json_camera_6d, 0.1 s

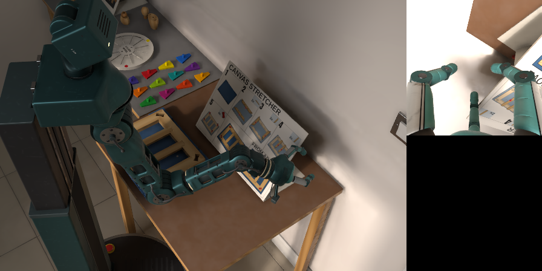R 315 102 1602, 71 -5 70, -56 -64 53, 75, tips 0 -46 153, 39 23 153, -40 23 152. Base. Camera 1457, 0 -64 -76
{"arm": {"position": [0.315, 0.102, 1.602], "rotation": [-0.419, 0.771, 0.480, -0.562, -0.635, 0.530], "gripper": 0.075, "thumb": [0.000, -0.046, 0.153], "index": [0.039, 0.023, 0.153], "middle": [-0.040, 0.023, 0.152]}, "base": [0.000, 0.000, 0.000]}

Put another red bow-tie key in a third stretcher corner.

{"arm": {"position": [0.307, 0.092, 1.610], "rotation": [-0.418, 0.771, 0.480, -0.563, -0.635, 0.529], "gripper": 0.075, "thumb": [0.000, -0.046, 0.153], "index": [0.040, 0.023, 0.153], "middle": [-0.040, 0.023, 0.152]}, "base": [0.000, 0.000, 0.000]}
